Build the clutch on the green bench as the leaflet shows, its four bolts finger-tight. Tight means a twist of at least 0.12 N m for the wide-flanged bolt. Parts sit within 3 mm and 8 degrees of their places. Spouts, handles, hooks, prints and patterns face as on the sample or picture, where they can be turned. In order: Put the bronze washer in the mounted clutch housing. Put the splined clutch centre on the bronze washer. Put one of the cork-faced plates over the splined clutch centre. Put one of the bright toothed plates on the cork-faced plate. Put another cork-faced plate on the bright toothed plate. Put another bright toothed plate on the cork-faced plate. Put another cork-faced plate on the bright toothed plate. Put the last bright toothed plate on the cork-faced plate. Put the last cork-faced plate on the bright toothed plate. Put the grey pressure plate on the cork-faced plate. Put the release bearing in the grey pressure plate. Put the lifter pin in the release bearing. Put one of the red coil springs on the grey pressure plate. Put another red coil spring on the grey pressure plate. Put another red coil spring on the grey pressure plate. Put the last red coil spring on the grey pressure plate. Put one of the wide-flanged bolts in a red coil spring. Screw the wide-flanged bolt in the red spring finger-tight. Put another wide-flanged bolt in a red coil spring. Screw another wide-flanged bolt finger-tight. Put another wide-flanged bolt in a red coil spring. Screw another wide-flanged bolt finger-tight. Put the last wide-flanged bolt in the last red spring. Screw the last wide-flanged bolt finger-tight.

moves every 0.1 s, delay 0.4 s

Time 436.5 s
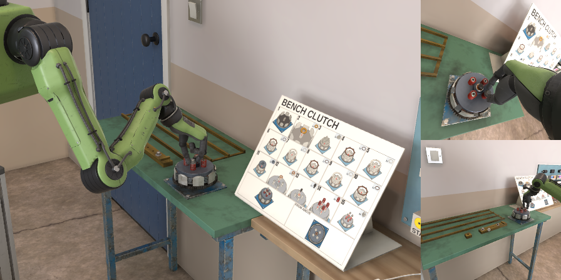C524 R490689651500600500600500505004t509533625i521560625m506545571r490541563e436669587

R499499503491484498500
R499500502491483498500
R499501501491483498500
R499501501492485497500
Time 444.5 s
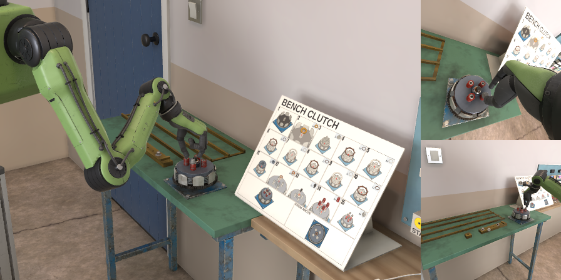C524 R490685651500600500600500502011t515528624i515566625m506543574r490540566e438669588

R499500500
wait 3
R499495501
R498491504500499500500
R493491512500493500500
R489493519500487500500
R486496523500484500500
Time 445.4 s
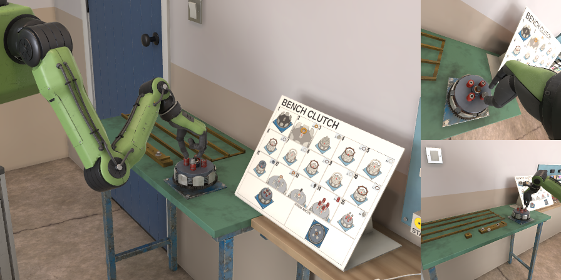C524 R489685651500600500600500502011t515528624i515566625m506543574r490540566e438669588

R485498525500483500500
R485500527500482500500
R484500528500482500500
R483500530500482500500
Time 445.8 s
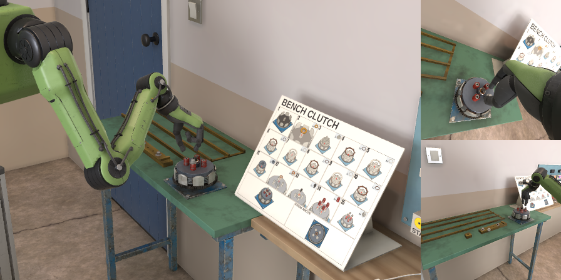C524 R486682656500600500599500515011t515528624i515566625m506543574r490540566e437671593

R483500530500483500500
R482500531501483500500
R481500532501482500500
R481501532500482500500
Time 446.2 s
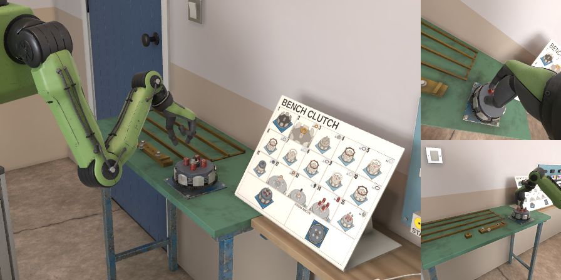C524 R480682667500600500592500540011t515528624i515566625m506543574r490540566e431675602

R481500533500482500500
R480502534500483500500
R480505535500483500500
R481516533500484500500
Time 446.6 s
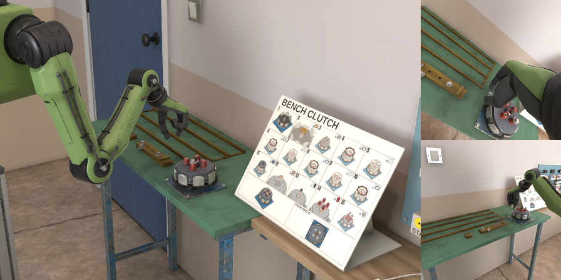C524 R473682680500600500579500562011t515528624i515566625m506543574r490540566e423677614

R482526530500486500500
R487533520500491500500
R493532510
R497525503
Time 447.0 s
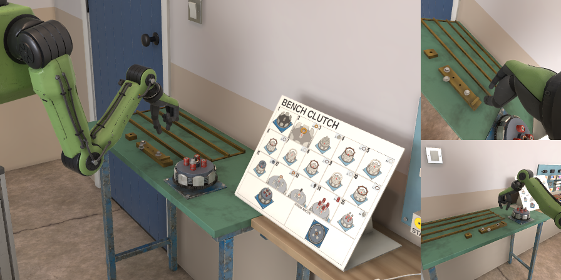C524 R465683694500600500560500580011t515528624i515566625m506543574r490540566e415677628

R499516501
hold
R500502500
hold
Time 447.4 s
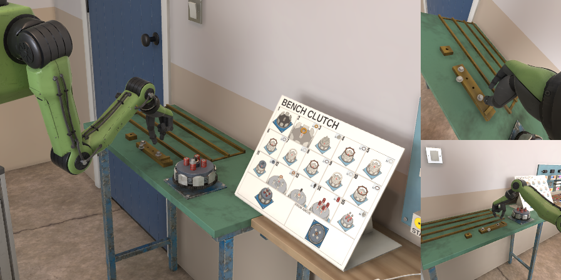C524 R460696702500600500551500586011t515529624i515566625m506543574r490541566e407678631

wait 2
R500504500
R500509500500501500500
R500513500
R501514500
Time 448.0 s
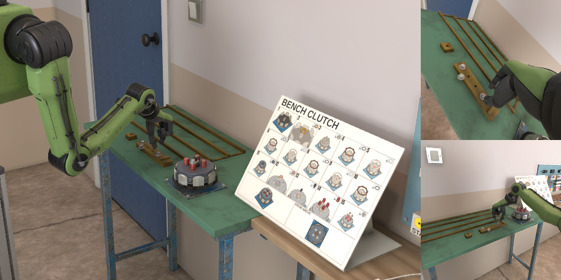C524 R460699702500600500551500586011t515529624i515566625m506543574r490540566e405678629

R500513500500501500500
R500509500
R500505500
hold
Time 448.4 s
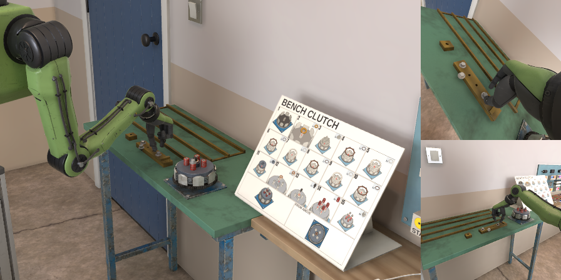C524 R460702702500600500552500585011t515529624i515566625m506543574r490540566e405678628

hold
hold
Rt500504499i501495499m500500499
Rt500509498i501491498m500500497r500500497
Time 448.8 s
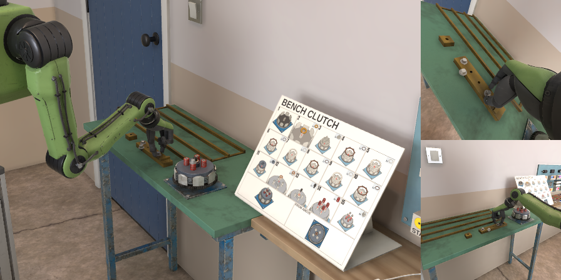C524 R460707702500600500553500585011t515529624i515566625m506543574r490540566e404678627

hold
Rt501506498i502490497m500500497r500500497
Rt501505499m500500497r500500497
R499500500m500500497
Ri501490497m500500497r500500497
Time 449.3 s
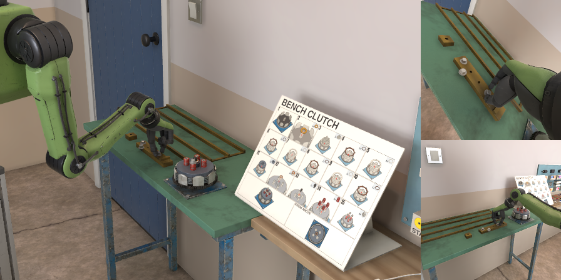C524 R461707702500600500553500585005t515534623i515565625m506543572r490541564e404678627

R500500500m500500497r500501497
Rm500500497
R500499500t501506499i501494499m500500497r500501498
R500498501m500501498r500501498
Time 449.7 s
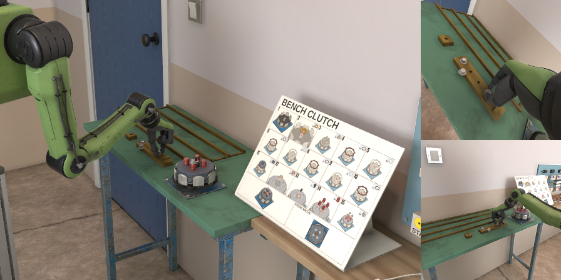C524 R461707702500600500553500585004t516535623i516565625m506543569r490541560e404678627

Rt501507498i501494499m500501498
R500499500t501508497i501493498r500501499
Rm500501499
Ri501492498
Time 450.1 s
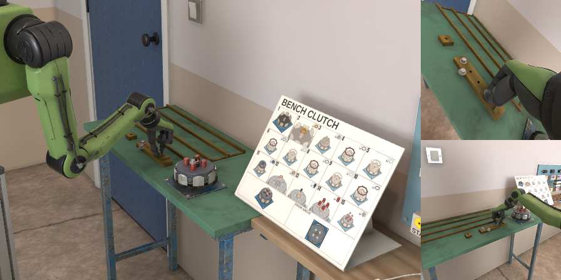C524 R461706702500600500553500585001t516535623i516559624m506543565r490542557e405678627

hold
Rt501508498
hold
hold
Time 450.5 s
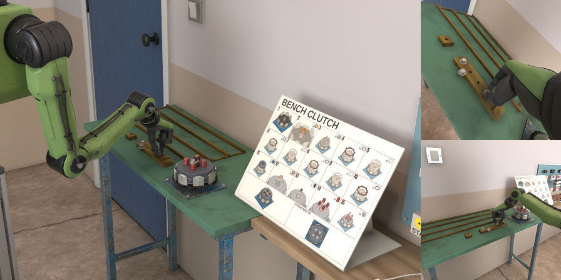C524 R461706702500600500553500585001t516536623i516559624m506545563r490543556e405678627

R500501500
hold
hold
R500501500
R500502500
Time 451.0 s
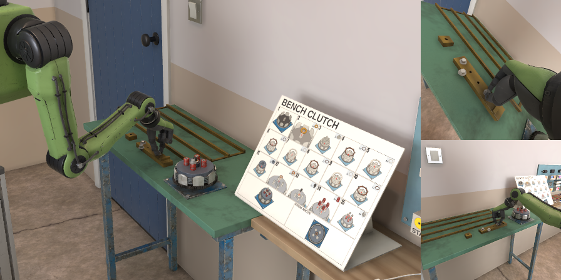C524 R461706702500600500553500585001t516536623i516559625m506545563r490543556e405678627

hold
hold
hold
R500497501
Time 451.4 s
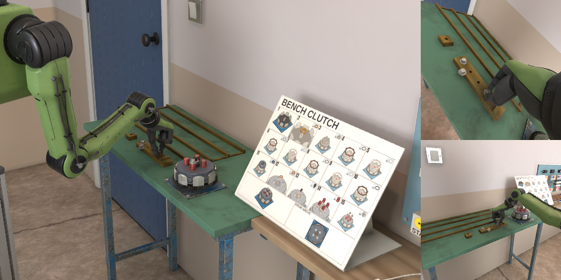C524 R461706702500600500553500585001t516536623i516558625m506545563r490543556e405678627

R500493501
R500487500
R500480499
R501470498
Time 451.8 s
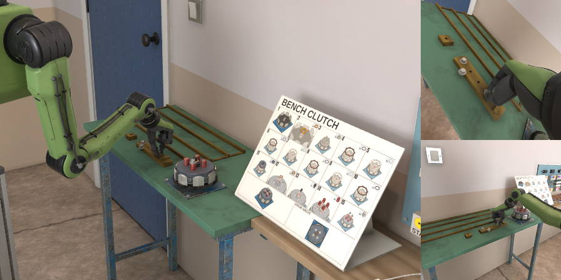C524 R461707702500600500553500585001t516536623i516558625m506545563r490543556e405678627

R504461496501502500500
R511460487501507500500
R518466477500513501500
R523476471500516501500
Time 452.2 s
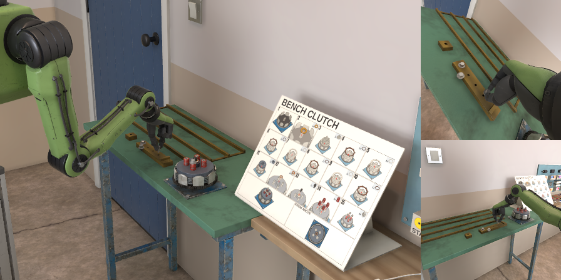C524 R461700701500600500553500585001t516536623i516559625m506545563r490543556e405678628

R525486469501518500500
R525493469501518500500
R524497470500518500500
R525499470500518500500
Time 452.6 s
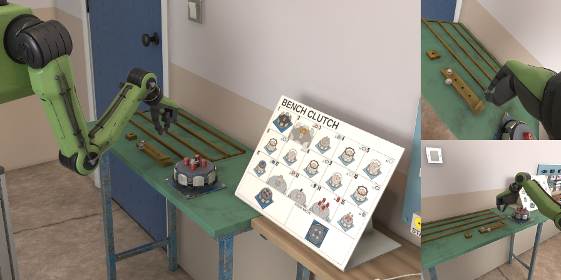C524 R466685695500600501563499577001t516536623i516559625m506545563r490543556e413677629

R525500470500518500500
R524500470500519500500
R524501470500518500500
R523502471500518499500
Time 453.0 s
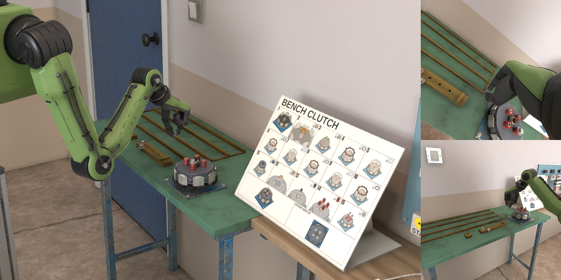C524 R476682682500600502581498558001t516536623i516559625m506545563r490543556e423677618

R521502474500517499500
R515503481500512500500
R509504489500507500500
R504503495
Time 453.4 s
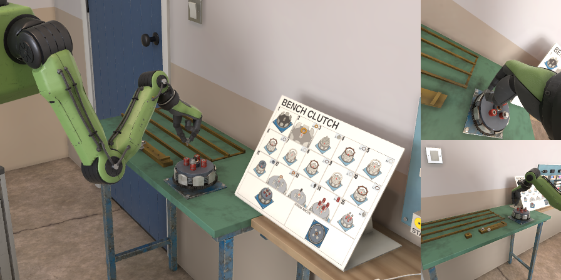C524 R486682670501600503594498534001t516536623i516559625m506545563r490543556e433674606

R502501498
hold
R500500499500500500500
hold
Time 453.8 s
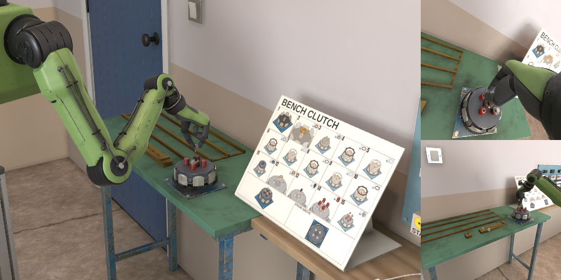C524 R492684663502600503598498519001t516536623i516559625m506545563r490543556e437672599

hold
R500502501
R500504501500499500500
R500506500
R500506500500499500500
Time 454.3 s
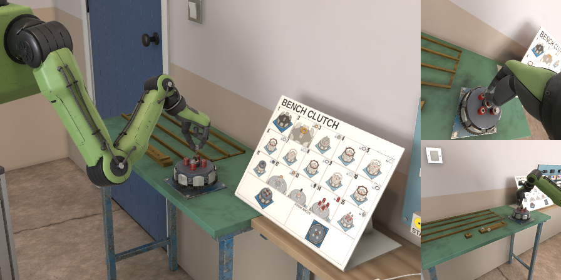C524 R492684663502600503598498519001t516536623i516559625m506545563r490543556e438671598

R500506500
R500506500500499500500
R500506500
R499505500500499500500
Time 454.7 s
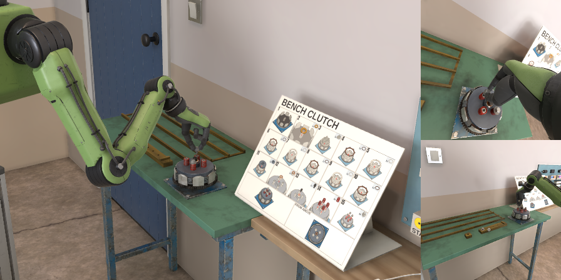C524 R492685663502600503598498520001t516536623i516559625m506545563r490543556e437672598

hold
hold
hold
Rt501504499i501496499
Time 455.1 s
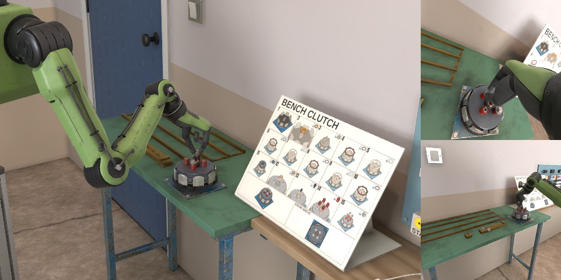C524 R492688663502600503598498521001t516536623i516559625m506545563r490543556e436672597

Rt500499500i500501500
Rt500498500i500502500
Rt500497500i499503500
Rt500496500i499504500
Rt500490500i499510500m500500502r500499503
Rt500482501i500517501m500500504r500499505
Rt500484501m500499504r500499505
Ri500509500m500498508r500499505
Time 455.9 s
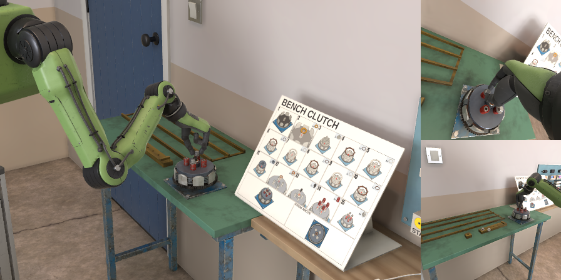C524 R492688663502600503598498521004t515534623i516561625m506545563r490543556e435672596

Rm500499507r500499505
Rr500499504
Rt500499500m500501502
Rm500500501
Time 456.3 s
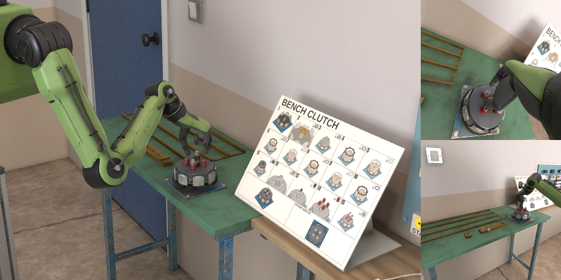C524 R492689663502600503598498521028t515518624i515577626m506545566r490542560e435672596

hold
R500500501500500501500
R499499502499501502500
R498499502499502503500
R497499502499502503500
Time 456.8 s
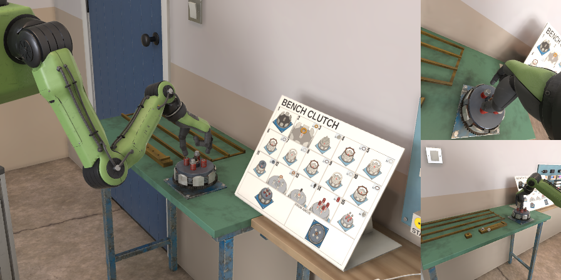C524 R492689663502600503598498521033t515513624i515580625m506544574r490540566e435672596

R497499502499502503500
R498499503499502503500
R498499503499502504500
R498499502499502504500
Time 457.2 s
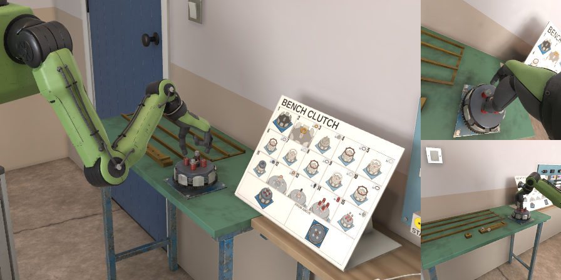C524 R492688663499600502598501520033t515513624i515580625m506543574r490540566e436672599

R497499502499502503500
R497499502499502503500
R498499502499503503500
R498498503499503503500
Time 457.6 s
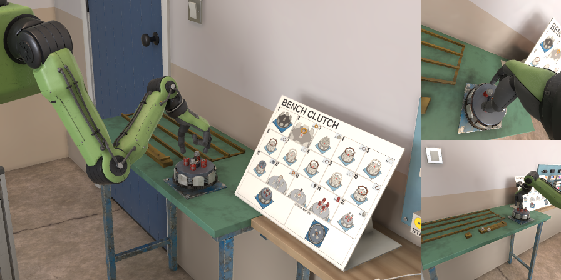C524 R490688664494600500598506517033t515513624i515580625m506543574r490540566e436673602

R498498503499503503500
R498499502499502503500
R498499502499502503500
R497499502499503504500
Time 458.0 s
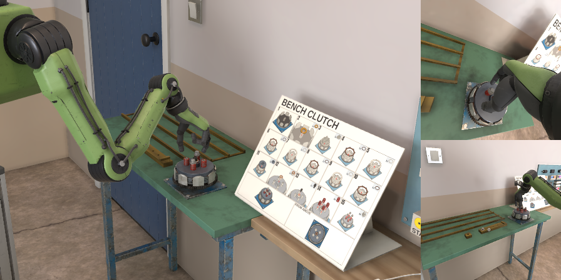C524 R489687665489599500599511513033t515513624i515580625m506543574r490540566e437672606

R494499502499501503500
R489500500500497501500
R492500496500499500500
R499500490500506500500
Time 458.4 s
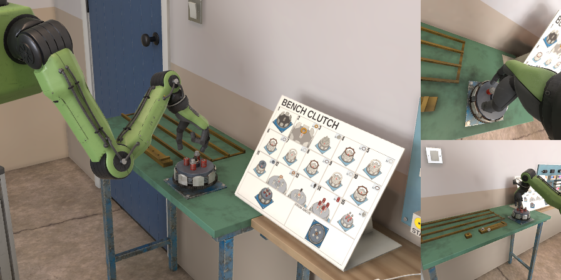C524 R488687666484599499598516509033t515513624i515580625m506543574r490540566e438672609

R504500486500511500500
R503501484500512500500
R504500489499509500500i498496500
R508499499i499496500
